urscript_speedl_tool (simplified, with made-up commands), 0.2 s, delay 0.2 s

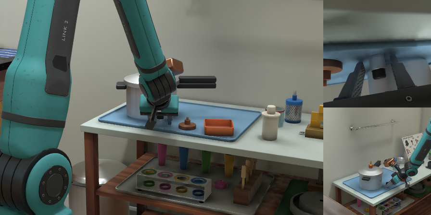R 2 465 1532, 4 69 72, -100 0 6, 45. Camera 488, 0 27 96, 100 -1 0

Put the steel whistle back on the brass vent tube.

speedl(in_tool([0.002, 0.000, -0.001, 0.00, 0.00, 0.00]), a=5)
rq_move(205)
